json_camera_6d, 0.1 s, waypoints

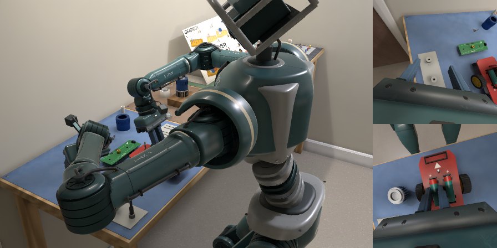R -88 73 1288, 30 91 28, -52 40 -75, 17. L -299 111 1103, -37 40 84, 83 -26 49, 70. Base. Camera 745, 0 -88 -47
{"right": {"position": [-0.088, 0.073, 1.288], "rotation": [0.798, -0.075, -0.598, -0.525, 0.402, -0.750], "gripper": 0.017}, "left": {"position": [-0.299, 0.111, 1.103], "rotation": [-0.413, -0.878, 0.241, 0.832, -0.255, 0.493], "gripper": 0.070}, "base": [0.000, 0.000, 0.000]}

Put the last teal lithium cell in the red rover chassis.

{"right": {"position": [-0.088, 0.082, 1.292], "rotation": [0.793, -0.070, -0.605, -0.533, 0.401, -0.745], "gripper": 0.009}, "left": {"position": [-0.298, 0.111, 1.104], "rotation": [-0.412, -0.881, 0.232, 0.830, -0.259, 0.493], "gripper": 0.070}, "base": [0.000, 0.000, 0.000]}
